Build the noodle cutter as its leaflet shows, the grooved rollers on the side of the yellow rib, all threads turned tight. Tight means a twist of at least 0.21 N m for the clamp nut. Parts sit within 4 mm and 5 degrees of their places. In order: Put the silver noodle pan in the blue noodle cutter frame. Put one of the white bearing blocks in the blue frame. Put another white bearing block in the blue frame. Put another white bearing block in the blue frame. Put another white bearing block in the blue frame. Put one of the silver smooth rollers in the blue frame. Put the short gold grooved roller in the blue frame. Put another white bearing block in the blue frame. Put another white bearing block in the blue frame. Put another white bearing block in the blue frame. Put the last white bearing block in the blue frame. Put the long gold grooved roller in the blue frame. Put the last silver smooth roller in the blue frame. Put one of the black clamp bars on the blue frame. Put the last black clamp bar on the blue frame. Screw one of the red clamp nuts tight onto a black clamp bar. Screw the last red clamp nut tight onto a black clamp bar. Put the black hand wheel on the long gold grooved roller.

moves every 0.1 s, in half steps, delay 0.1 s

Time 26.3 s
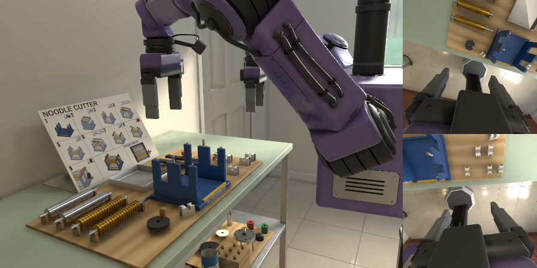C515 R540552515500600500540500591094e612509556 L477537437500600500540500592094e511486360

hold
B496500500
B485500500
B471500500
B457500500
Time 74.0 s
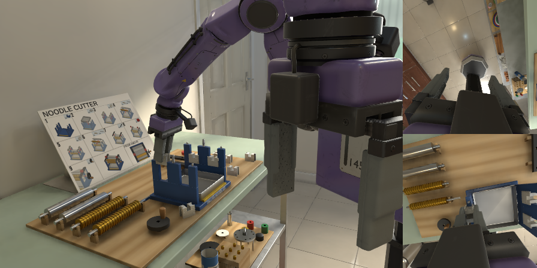C515 R467579478479597512551500586019e530482421 L524537317500600500453500588094e605485296

R502518501
R502536501
R500556500
R500562500
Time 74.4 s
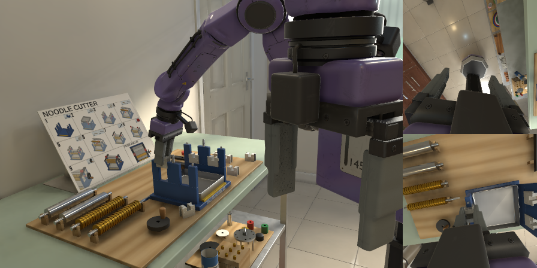C515 R467583478479597512551500586019e528483423 L524537317500600500453500588094e605485296

R500558500
R501546498e474512511
R501530498e484510506
Re491506502
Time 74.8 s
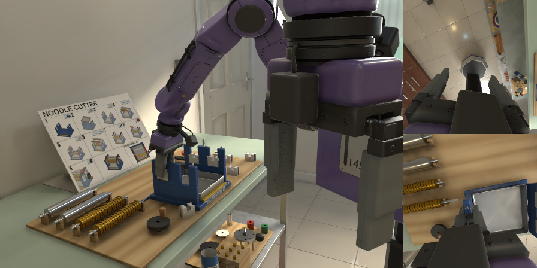C515 R467591478479597512551500586019e524484425 L524537317500600500453500588094e605485296

hold
hold
hold
R500500500498500499513
hold
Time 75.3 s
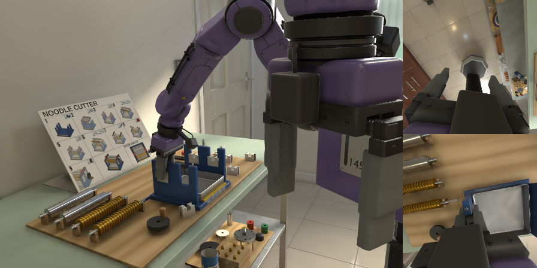C515 R467592478479597512551500586031e523485425 L524537317500600500453500588094e605485296

R500500500
hold
R502488501
R502464501502496499500
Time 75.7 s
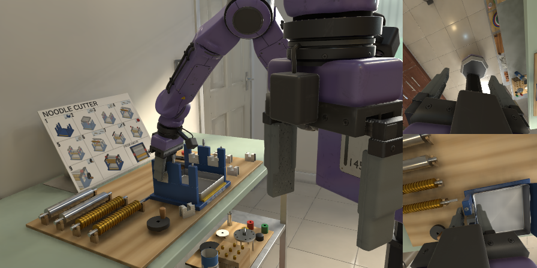C515 R467592478479597512551501586032e523484425 L524537317500600500453500588094e605485296

R500432500504486493500
R502398501507472483500e540490470
R505376497510458472500
R510364493512446464500
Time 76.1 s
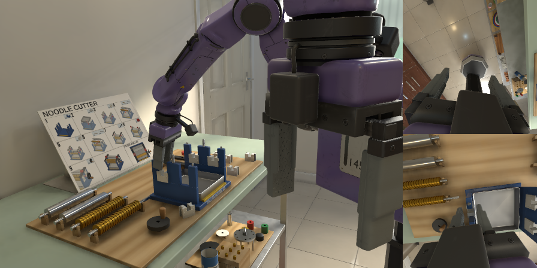C515 R467579478484598512540495591032e529483422 L524537317500600500453500588094e605485296

R518378472512438460500
R530412438509432455500
R538464413505430454500e539480501
R539520401503430453500e520486510
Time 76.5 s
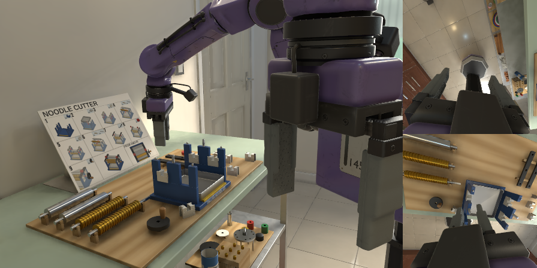C515 R471563470501599515504485599032e536480419 L524537317500600500453500588094e605485296

R537570407499432454500e490496514
R531604420496434455500e460506524
R528622433494438457500e439520524
R527626443491442460500e428532519
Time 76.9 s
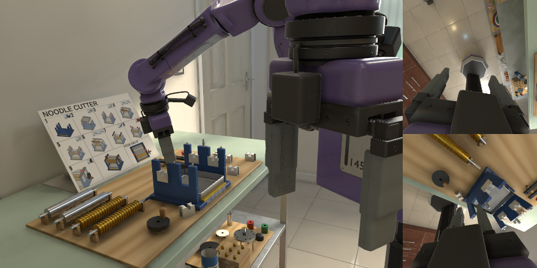C515 R476576457520596518466490593032e532480422 L524537317500600500453500588094e605485296

R527616458490454468500e433538508
R524594476492470479500
R518566488495484488500
R511536497
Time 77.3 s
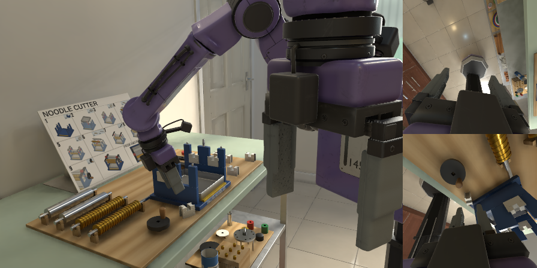C515 R479593452530593519447500585032e523486423 L524537317500600500453500588094e605485296

hold
hold
hold
hold
R507518506499500502500
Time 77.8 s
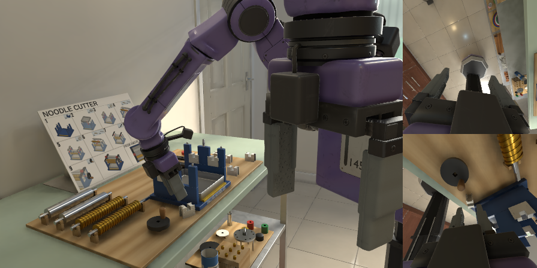C515 R480595452531593519446501584032e522486423 L524537317500600500453500588094e605485296

R514538510
R521556514
R521560514
R519558514502502501500
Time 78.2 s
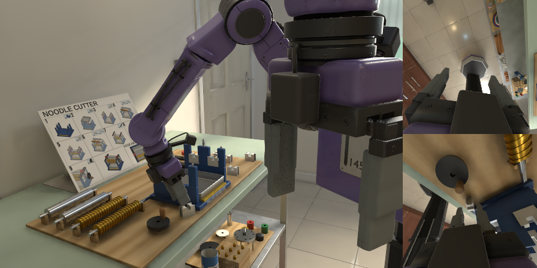C515 R482602453530593519446501584032e519488424 L524537317500600500453500588094e605485296

R516550511
R512534508
R507518504
hold
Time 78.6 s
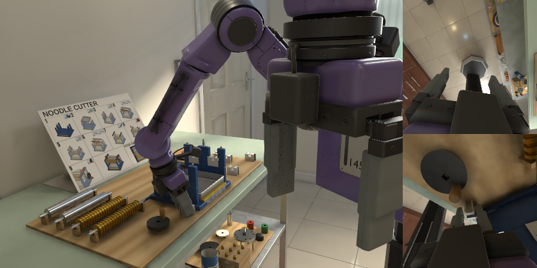C515 R484608455530593519447500585032e516491424 L524537317500600500453500588094e605485296

hold
hold
R500500500500500500468
hold
hold
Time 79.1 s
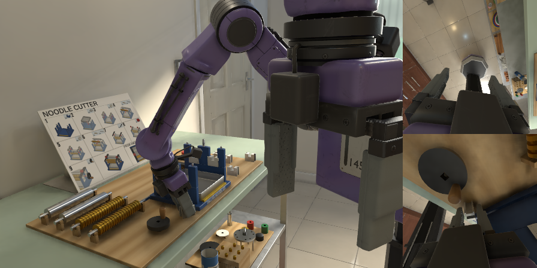C515 R485608455530593519447500584023e516491424 L524537317500600500453500588094e605485296

hold
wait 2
R500496500
R500476500499502502500
R500450500499508502500
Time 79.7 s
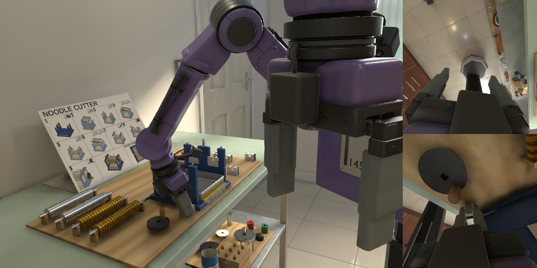C515 R485608455530593519447500585019e516491424 L524537317500600500453500588094e605485296

R499418502498528506500e546458507
R501396504498548506500e554450514
R503384505496568507500e557450519
R500380506496578505500
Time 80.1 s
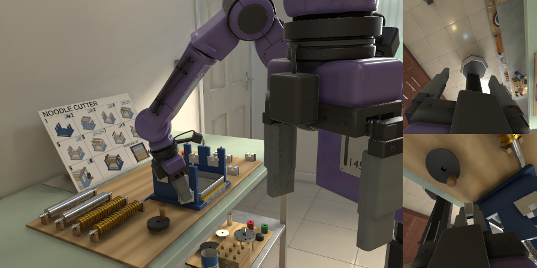C515 R484596455530594514461499592019e522486425 L524537317500600500453500588094e605485296

R500382508495584503500
R499386512496586499500
R497406530497586497500
R496432549496586493500
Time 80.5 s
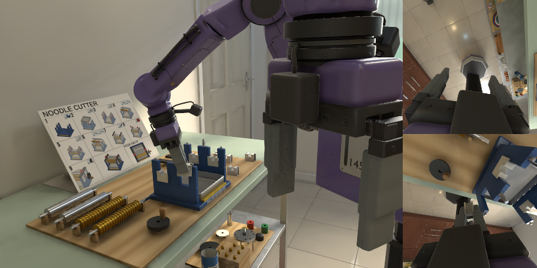C515 R484576457530595497510500600019e532478430 L524537317500600500453500588094e605485296

R496464565496578491500
R494492571496568491500e463506550
R495514555498546493500
R497528530
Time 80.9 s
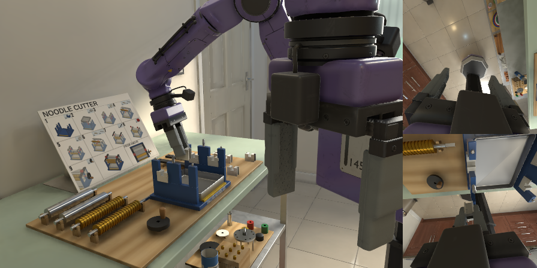C515 R484572467531594482547501588019e528477438 L524537317500600500453500588094e605485296

R499524512
R501516502
R500508500
hold
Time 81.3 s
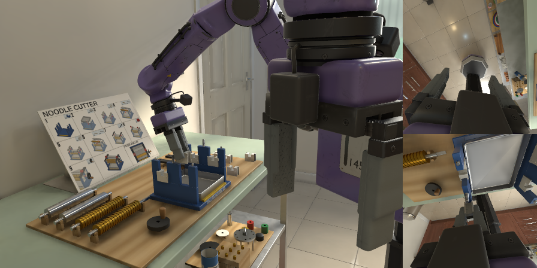C515 R483575469530593481550501586019e525479439 L524537317500600500453500588094e605485296

hold
hold
hold
hold
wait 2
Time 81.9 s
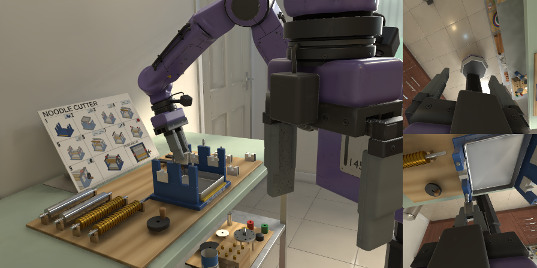C515 R483575469530593481550501586019e525479439 L524537317500600500453500588094e605485296

R502502499502500499500
R503504497
R503506497
R502508499
R500510500
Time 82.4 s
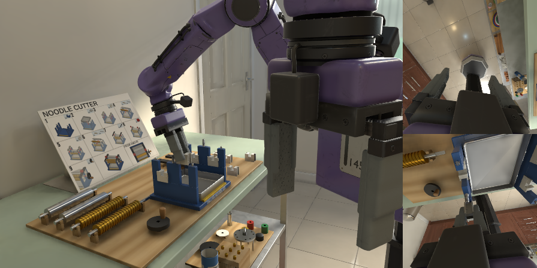C515 R484576468531593482550500586019e525479438 L524537317500600500453500588094e605485296

R500512500
R500512500
R500510500
hold
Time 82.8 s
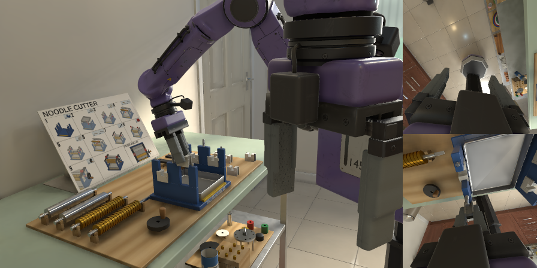C515 R484578468531593482550500586019e524479438 L524537317500600500453500588094e605485296

hold
hold
hold
R500518500
R500538500
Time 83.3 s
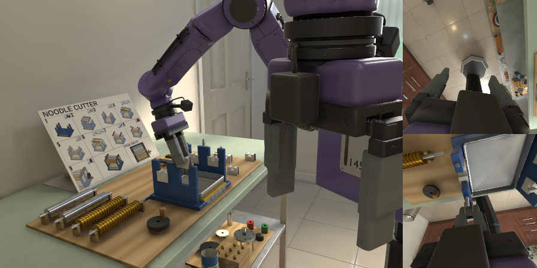C515 R484579468531593482550500586019e523480438 L524537317500600500453500588094e605485296

R500556500
R500564500
R500560500
R502548501
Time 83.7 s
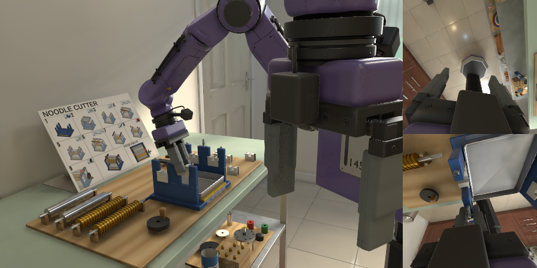C515 R484586468531593482550500586019e520482439 L524537317500600500453500588094e605485296

R502530501
hold
hold
hold
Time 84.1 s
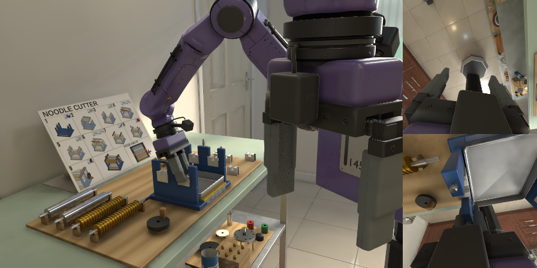C515 R484592468531593482550500586019e517484440 L524537317500600500453500588094e605485296

hold
R500500500500500500521
Re498504493
hold
